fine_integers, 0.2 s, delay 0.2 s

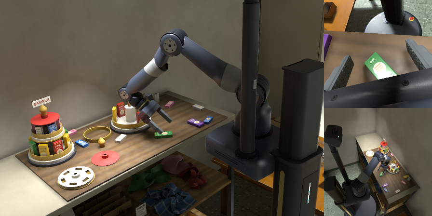R 392 203 73, -64 -41 -65, -51 86 -4, 92. Base. Camera -925 1080 890, 76 -50 -42, -57 -82 -6
39242,20329,7260,5846,-22301,3268,9205,0,0,0

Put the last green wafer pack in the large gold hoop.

41759,22315,5691,10438,-19130,5937,9205,0,-18,1
